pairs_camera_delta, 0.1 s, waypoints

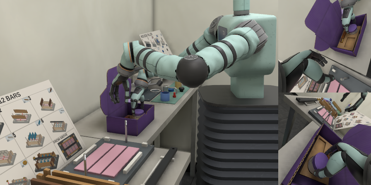R -7 90 1499, 4 94 33, -59 29 -75, 33, tips 13 7 105, 13 67 105, 6 38 53. L -67 31 1233, 9 99 10, 71 0 -70, 38, tips 13 -14 105, 18 -64 106, 3 -65 106. Base. Camera 1335, -1 -96 -26

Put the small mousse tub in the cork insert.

R: position x=+0 y=+2 z=-1 rotation rx=-0.2 ry=-0.1 rz=+0.3 grip=-16 thumb thumb_x=+1 thumb_y=+16 thumb_z=-1 index index_x=+1 index_y=-16 index_z=-2 middle middle_x=+0 middle_y=-1 middle_z=+1 | L: position x=+0 y=+0 z=+0 rotation rx=+0.2 ry=-0.2 rz=+0.3 grip=+1 thumb thumb_x=+0 thumb_y=+0 thumb_z=+0 middle middle_x=+0 middle_y=+1 middle_z=+0 | base forward=+0 left=+0 turn_left=+0.0
